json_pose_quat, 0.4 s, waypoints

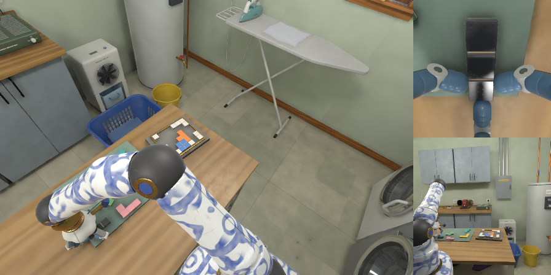R 523 182 14, -1 -1 -100, -85 53 1, 24, tips 0 -23 133, 18 10 133, -15 9 133. Base. Camera 175 130 805, 32 -52 -79, -78 -62 9
{"arm": {"position": [0.523, 0.182, 0.014], "rotation": [0.009, 0.484, -0.875, 0.002], "gripper": 0.024, "thumb": [0.000, -0.023, 0.133], "index": [0.018, 0.010, 0.133], "middle": [-0.015, 0.009, 0.133]}, "base": [0.000, 0.000, 0.000]}

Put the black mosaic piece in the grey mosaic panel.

{"arm": {"position": [0.523, 0.182, 0.016], "gripper": 0.008, "thumb": [0.000, -0.019, 0.131], "index": [0.013, 0.007, 0.129], "middle": [-0.013, 0.007, 0.130]}}
